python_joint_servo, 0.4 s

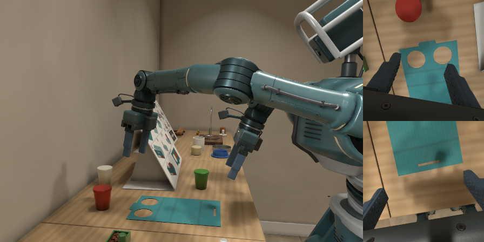R joints 112 5 -101 119 -95 80 -67, 340 41 144, 37 1 -93, 1 -100 0, 110. L joints 107 3 -111 47 -71 79 19, 627 41 181, 18 -1 -98, -37 -93 -6, 64. Torso joints 394. Base. Camera 388 847 384, 12 -98 -13, -99 -13 2
right.servo_j([1.956, 0.095, -1.756, 2.074, -1.654, 1.400, -1.167])
right.gripper.move(0.110)
left.servo_j([1.859, 0.051, -1.933, 0.826, -1.238, 1.376, 0.335])
left.gripper.move(0.064)
torso.move(0.394)
base.move(0.000, 0.000, 0.000)

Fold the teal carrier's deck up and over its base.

left.servo_j([1.821, -0.016, -1.955, 0.689, -1.237, 1.355, 0.630])
